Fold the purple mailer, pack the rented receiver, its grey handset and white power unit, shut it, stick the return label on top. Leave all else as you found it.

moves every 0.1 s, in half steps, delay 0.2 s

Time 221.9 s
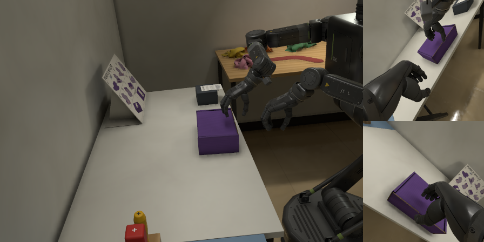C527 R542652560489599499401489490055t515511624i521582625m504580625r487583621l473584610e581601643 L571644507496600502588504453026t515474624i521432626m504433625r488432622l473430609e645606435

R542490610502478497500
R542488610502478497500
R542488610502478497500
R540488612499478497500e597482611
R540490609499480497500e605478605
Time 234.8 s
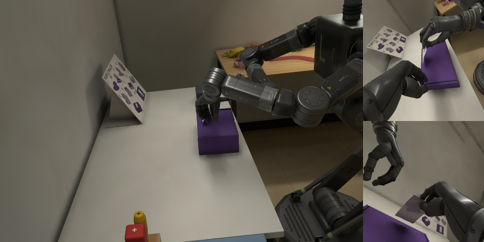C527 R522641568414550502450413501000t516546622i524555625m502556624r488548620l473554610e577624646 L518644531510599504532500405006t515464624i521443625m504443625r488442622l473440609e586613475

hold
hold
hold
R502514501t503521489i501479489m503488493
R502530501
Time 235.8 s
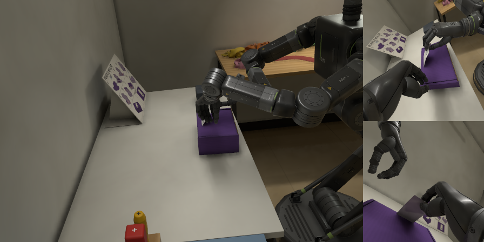C527 R524648569414550502450414501000t514546622i519555624m506555624r488548620l473554610e579629645 L518644531510599504532500405006t515464624i521443625m504443625r488442622l473440609e586613475

R527540499e513524492 L503514582494498498500
R522542503e513524492 L503520606494498498500
R519542503 L503520610494498498500
R512528503 L504520609494496498500
L506522605494496498500
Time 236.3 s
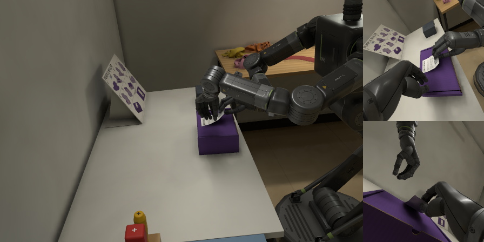C527 R530658568413550502450413501000t514546622i519555624m506555624r488548620l473554610e581634643 L518647546511599501533497406006t515464624i521443625m504443625r488442622l473440609e582614485

L506534588
Rt503522489i500479489r500498499 L506550567497498501500
L506558538
L504556515
L503544499
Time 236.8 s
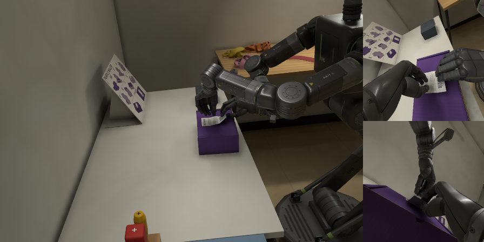C527 R531661568413550502450413501000t514546622i520555624m506555624r488550620l473554610e582635643 L519655566512599497535493407006t515464624i521443625m504443625r488442622l473440609e579616496

R501500498r501497499 L503530499
L504522498e501504498
Ri498481490m499489494r501495498 Lt500499500i500498501
Lt500498500
Li501496501m500498501
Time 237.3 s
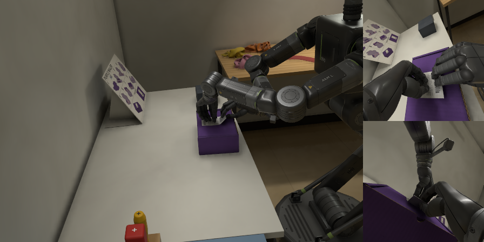C527 R531661568414550502450414501000t515545623i522554624m506555623r488551621l473554610e582635643 L519663568511599498535494407006t515465625i521445625m504444624r488443622l473440609e579619498

Rt503524488i499481490m500490494r501493497 Lt500497499r499499499
Li501495501
Lm500498502
Rt501513495i498490496m500495498r501497498 Lt500496500i500495502
Rt499500500i498500500m499500500r500501500
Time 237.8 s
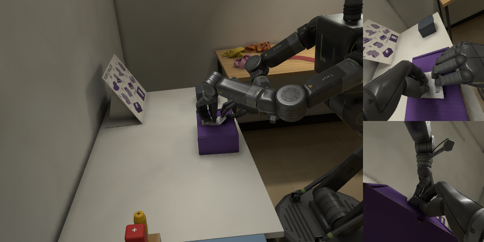C527 R531661568414550502450414501000t515544623i522554624m505554623r487551621l473554610e582635643 L519663568511599498535494407006t515465625i521444625m504444624r487442621l473440609e579619498

Rt499499500i499501500m500501500l500501500 Lm499497502r501500501
Rt500499500i499502500m500502500r500502500l500502500 Lt499496499i500495501
Rt500499500i500502500m500503500r500502500l500503500 Lm499496503
Rt499498499i500503500m500503500r500503500l500504500 Li500494502
Rt499492500i500505501m500505501r500509500l501506500 Lt500498499m500495503
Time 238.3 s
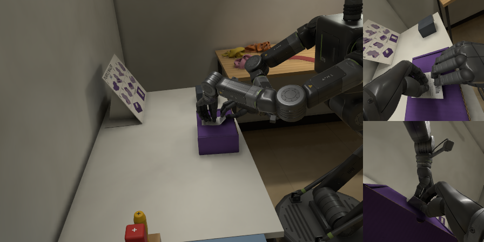C527 R531661568413550502450413501000t515542624i521556624m505556624r487553621l473555610e582635643 L519663568511599498535494407004t515463625i521444625m504444624r488442622l473440609e579619498

Rt499490500l500506500 Lt500500499
Rt499489501i500503501l500506500 Lt500502500i501493502m500494503r499500500
Rt499491501i500502500m499502501l499504500 Lm500493504
Rt500493501r500501500 Lt500502501
Lm500493504
